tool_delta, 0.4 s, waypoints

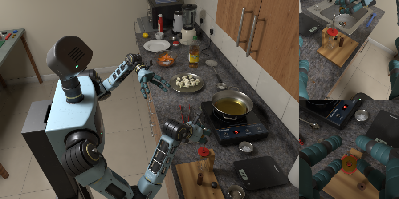R 188 767 714, 60 63 49, 63 -1 -77, 16, tips 19 -16 131, 19 16 131, -19 17 131, -19 -17 131. L -5 686 930, 52 37 -77, -76 -22 -62, 112, tips 19 66 131, 19 -66 131, -19 -66 131, -19 66 131. Base. Camera 1082, -4 62 78, 100 6 0

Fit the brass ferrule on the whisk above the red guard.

R507499523500500500499t500500500i500500500m500496498r500505499 L500500500500500500500 B500500500
